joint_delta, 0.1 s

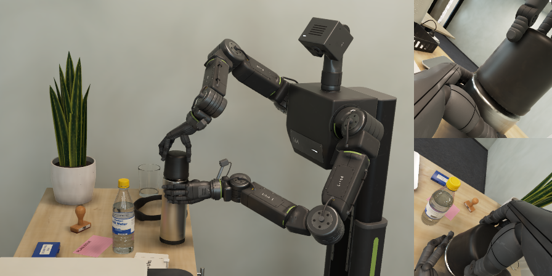R joints 124 1 -124 83 93 -78 112, 571 -7 276, 1 0 -100, 79 -61 1, 65, tips 8 2 105, 19 78 107, 4 81 105, -10 81 102, -24 79 90. L joints 33 24 -60 107 -34 -49 153, 573 -20 183, 59 -79 -14, -81 -59 -7, 72, tips 12 7 103, 18 -81 107, 3 -74 106, -10 -76 102, -24 -85 87. Torso joints 786. Camera 1202 1674 851, -38 -88 -27, -92 39 4

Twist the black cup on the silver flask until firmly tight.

R500499500498501499498486t511547489i497481500m499484499r500491501l500501500 L500501500501502500499485t503452497i499521502m500513498r500504500l500498499
